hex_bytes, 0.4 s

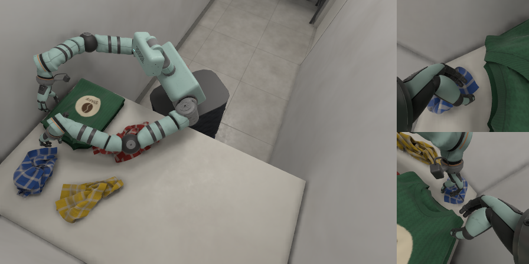R -583 917 564, 0 100 0, -42 0 -91, 40, tips 12 13 105, 18 66 105, 4 66 105. L -578 1012 417, 0 100 0, 97 0 23, 30, tips 13 -18 105, 17 -61 106, 3 -61 105. Base. Camera 1898, 9 89 45, 99 -10 0

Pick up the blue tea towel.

8057FB7FB8008008008018008008008008008008008008007E06FE8F27FF8017F2A00800800800800800800800800800800800800
